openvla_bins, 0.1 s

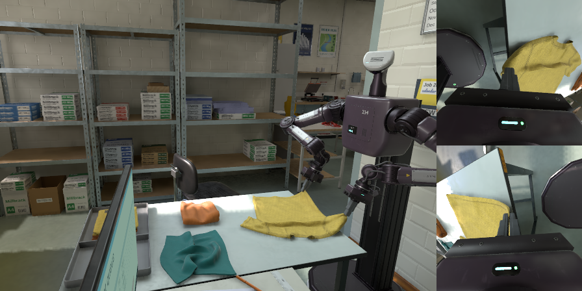R 477 247 1536, -40 90 19, 91 37 17, 3. L 579 303 1237, -40 89 19, -91 -37 -17, 0. Base. Camera 662, 2 -97 -24

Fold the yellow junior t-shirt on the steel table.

127 126 127 128 128 126 8 125 124 127 127 128 127 2 128 128 128
